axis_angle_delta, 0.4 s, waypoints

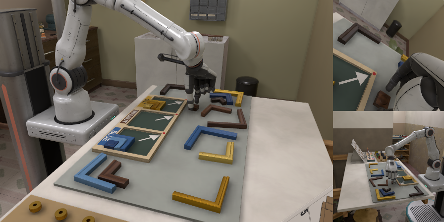R 565 127 42, 1 0 -100, 13 99 0, 25, tips 22 34 176, 21 99 178, 8 61 106, -14 57 94, -31 55 85. Base. Camera 767 -878 472, -28 86 -42, 95 31 0

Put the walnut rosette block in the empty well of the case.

position: 0.0 0.0 -1.0; rotation: 0.32 -0.77 0.55 0.2; gripper: 1.8; thumb: 0.0 0.5 0.0; index: 0.0 -0.5 0.0; middle: 0.0 0.0 0.0; ring: 0.0 0.0 0.1; little: 0.0 0.0 0.0
